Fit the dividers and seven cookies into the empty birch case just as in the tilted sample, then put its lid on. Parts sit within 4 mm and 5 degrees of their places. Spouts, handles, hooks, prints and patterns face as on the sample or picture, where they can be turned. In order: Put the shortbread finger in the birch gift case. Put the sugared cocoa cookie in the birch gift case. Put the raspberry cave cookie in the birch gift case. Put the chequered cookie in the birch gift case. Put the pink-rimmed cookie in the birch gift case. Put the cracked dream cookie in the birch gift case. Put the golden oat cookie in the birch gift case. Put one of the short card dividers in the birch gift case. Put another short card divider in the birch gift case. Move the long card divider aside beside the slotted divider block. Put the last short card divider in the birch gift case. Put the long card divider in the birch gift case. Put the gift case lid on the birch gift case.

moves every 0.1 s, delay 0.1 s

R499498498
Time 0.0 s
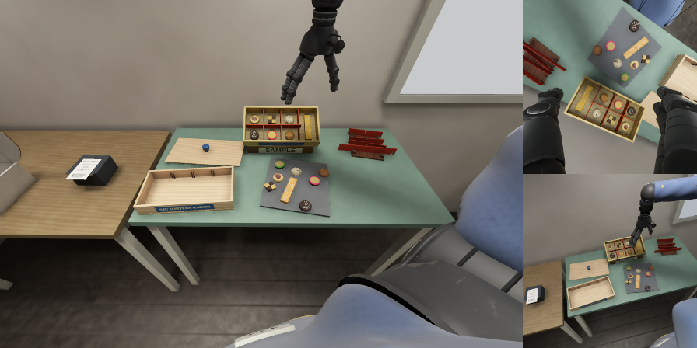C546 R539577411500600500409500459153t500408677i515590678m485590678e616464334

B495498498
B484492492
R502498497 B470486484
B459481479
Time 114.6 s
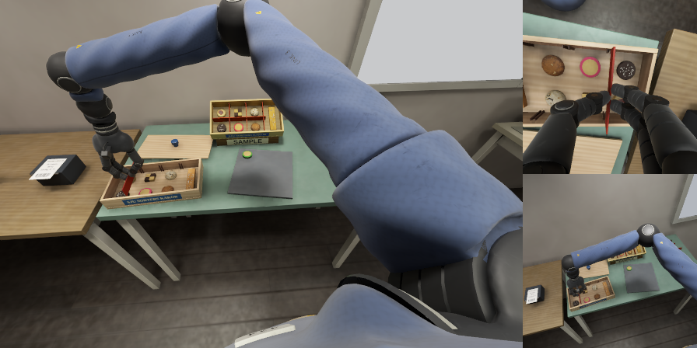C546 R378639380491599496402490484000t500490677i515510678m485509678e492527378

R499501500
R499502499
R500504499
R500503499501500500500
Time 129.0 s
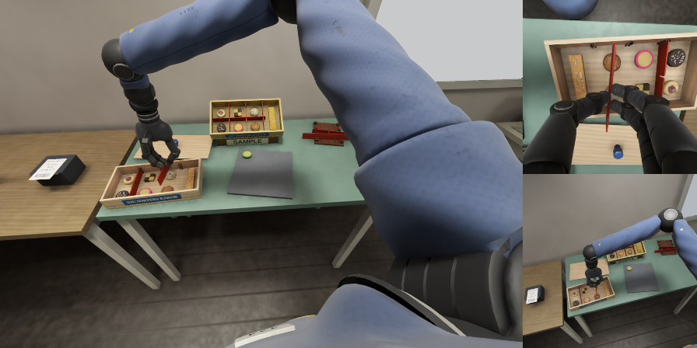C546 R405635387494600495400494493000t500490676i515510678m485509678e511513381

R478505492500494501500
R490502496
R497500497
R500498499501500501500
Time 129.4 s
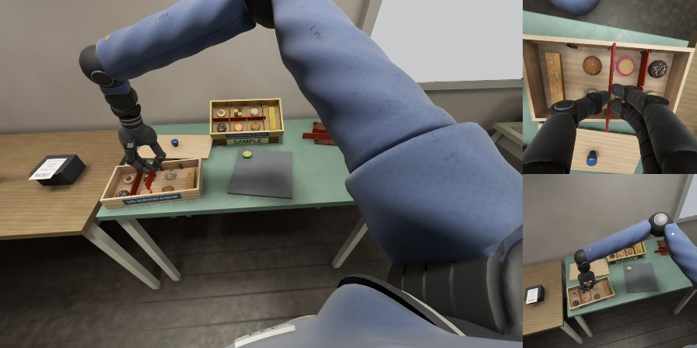C546 R397636384494600495401494486000t500489676i515510678m485509678e506514380

hold
hold
hold
hold
R500500499
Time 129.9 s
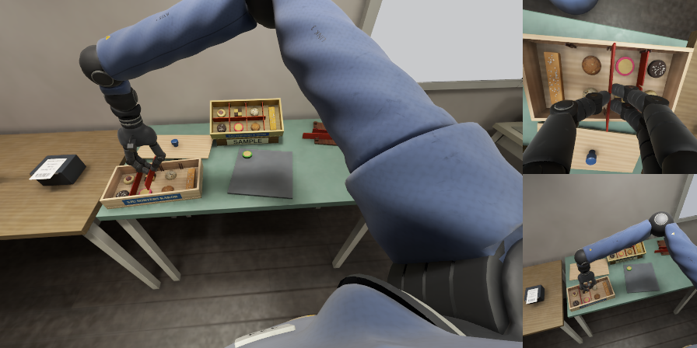C546 R397636385493600495401493486000t500489676i515510678m485509678e506514380

hold
hold
hold
R501501498500499500500
R501503497
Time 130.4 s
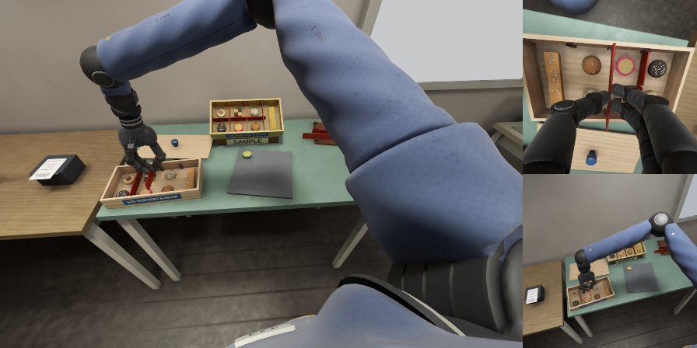C546 R397637385493600495401493486000t500489676i515510678m485509678e506515380

R501504498500499499500
R499503499
R499502500
R499501500
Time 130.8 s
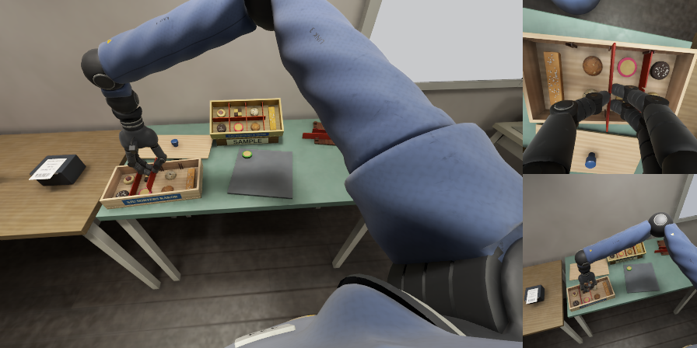C546 R397639384494600495401494484000t500489676i515510678m485509678e505516380

R500501500
R500502500
R500503499
R499503499
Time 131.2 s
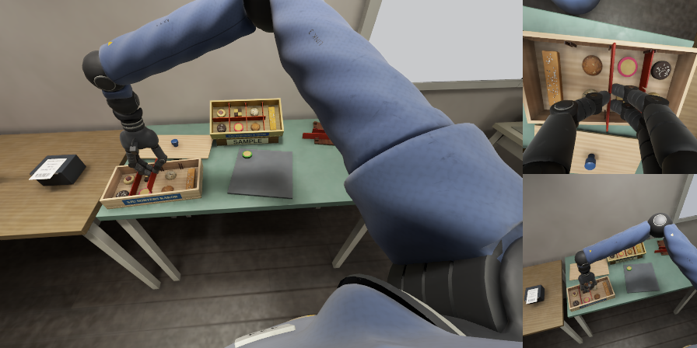C546 R397640385494600495401494484000t500489676i515510678m485509678e505517381

R499502499
hold
R500499499
hold
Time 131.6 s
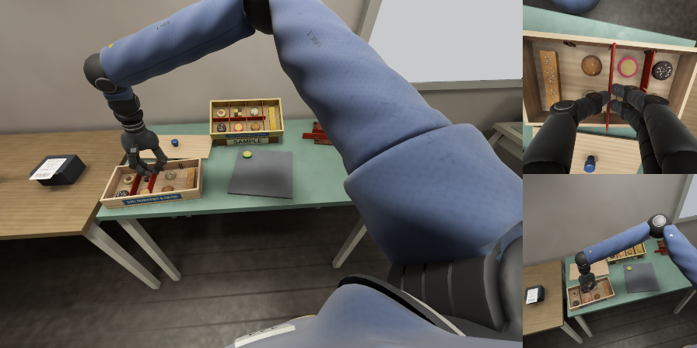C546 R397641385494600495401494484000t500489676i515510678m485509678e505517381

R500499499
R500502498502500501500
R500506498503500502500
R500509498504500502500
R500511498
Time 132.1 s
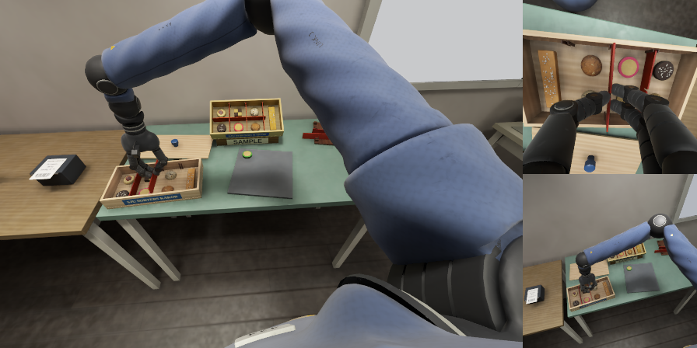C546 R397642385493600497402492484000t500489676i515510678m485509678e506518382

R499512498
R499512499501500500500e497507501
R500509499t500513494i500489495m500488495e496505500
R500506499
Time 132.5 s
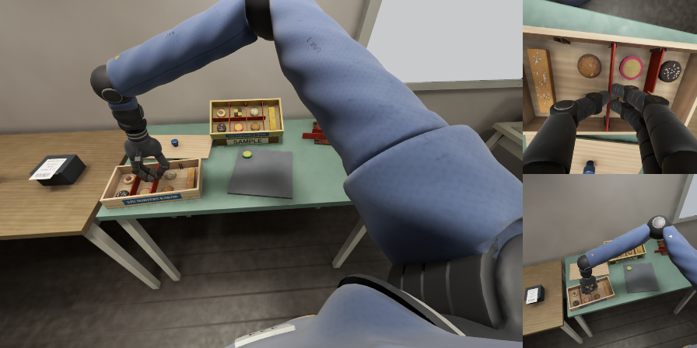C546 R397648384492600500402492484000t500489676i515510678m485509678e505520382

R500504499
hold
hold
hold
